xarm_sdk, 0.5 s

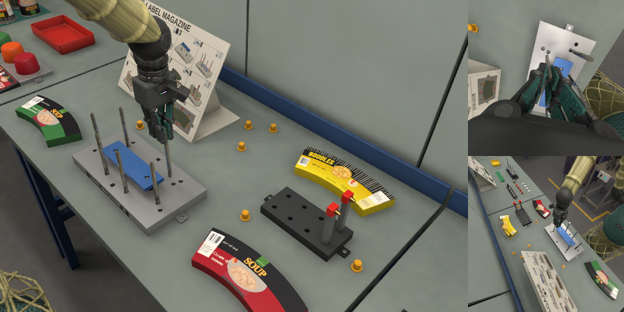R 636 -183 181, -1 0 -100, -98 -19 1, 9. Base. Camera 341 -927 784, 42 63 -65, 83 -55 1
arm.set_servo_cartesian([635.6, -183.2, 181.3, 179.6, 0.2, -79.2])
arm.set_gripper_position(68)
base.move(0.0, 0.0, 0.0)

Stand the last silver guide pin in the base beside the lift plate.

arm.set_servo_cartesian([637.0, -193.4, 168.3, 179.6, 0.2, -79.2])
arm.set_gripper_position(0)
